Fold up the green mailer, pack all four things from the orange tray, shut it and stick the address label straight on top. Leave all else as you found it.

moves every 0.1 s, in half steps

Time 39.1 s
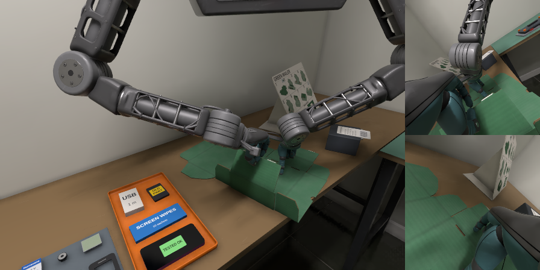C527 R571616430500600501540499592061t516495624i516597626m506543575r490540566e639520402 L539587393520595522435530430000t518463603i519442604m506457568r490459560e429521390

R504458538i500499500 L454476450t499515504i497486504m500500506r500501506
R509462568t499500500i499501500 L464464458t499513503m500500502r500500505
R509478562 L483474481t499510501m500500503r500500503
L492490494t500504500
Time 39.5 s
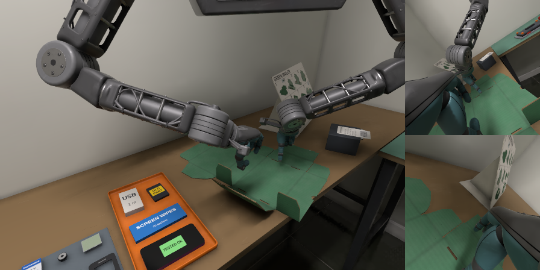C527 R573610440500600500540500592061t515495625i515598626m506543575r490540566e643518405 L532582387520595522435530430021t516479606i517429607m506457573r490460566e423516388

R500500498 Lt500501500
Lt500499500
Ri500500499
Lt501501504i500496506m500500504
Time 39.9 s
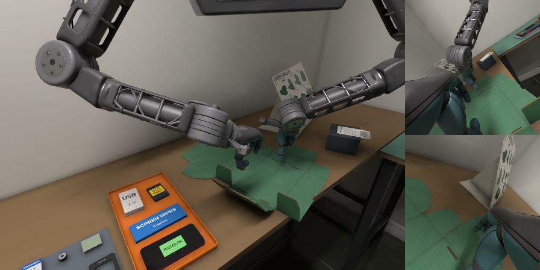C527 R573609439500600500540500592060t515495625i515597626m506543575r490540566e643518405 L532582386520595522435530430021t517478607i517429608m506457574r490460566e423516388

Lt501510513i501485515m499498521
Lt501522517i504474516m498477542
Lt500529511i506473508m500445543
Lt500523503i505486502m501447526
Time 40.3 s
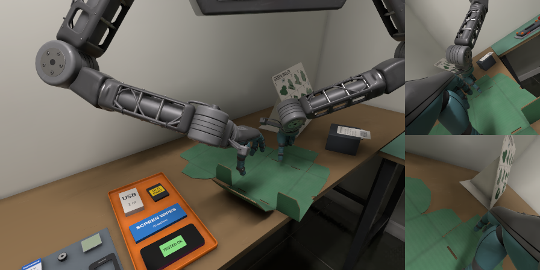C527 R573610439500600500540500592061t515495625i515598625m506543575r490540566e643518405 L532582386520595522435530430081t518505624i521398625m505419624r490460566e423516388

Lt498512499i503496500m502464507
Lt497504499i502498500m501484500
Lt498501500
hold
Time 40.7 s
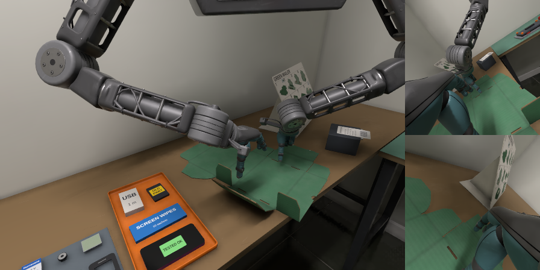C527 R573610439500600500540500592061t515495625i515598625m506543575r490540566e643518405 L532582386520595522435530430096t515512623i524395624m506394625r490460566e423516388

hold
R492504504496500502500t500501500i500498500 L529512529494500506500t500498500i500501500m500501500
R486508507492502504500t500506501i500492501m500500499 L557522560488500511500t500499500m500501500
R487506519492502504500t500504500i500496500m500501500e491510516 L575530577485500513500t500498501i500502501m500503500e559546523
